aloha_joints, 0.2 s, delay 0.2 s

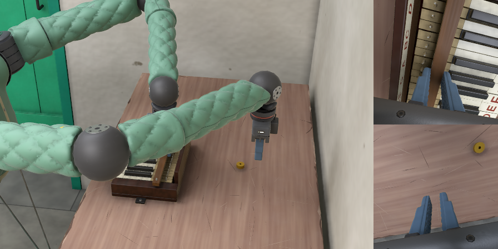R joints 102 19 -101 73 -78 87 -127, 927 -7 143, 0 0 -100, 1 100 0, 15. L joints 107 37 -109 119 -82 76 -11, 648 69 70, 0 0 -100, -100 1 0, 18. Torso joints 544. Base. Camera 892 -1284 1024, -11 84 -53, 99 13 1
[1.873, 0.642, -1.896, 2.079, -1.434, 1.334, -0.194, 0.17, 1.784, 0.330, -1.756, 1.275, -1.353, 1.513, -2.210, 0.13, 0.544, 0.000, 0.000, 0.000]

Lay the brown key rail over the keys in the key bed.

[1.865, 0.641, -1.900, 2.080, -1.445, 1.328, -0.190, 0.10, 1.784, 0.330, -1.756, 1.275, -1.353, 1.513, -2.210, 0.13, 0.544, 0.000, 0.000, 0.000]
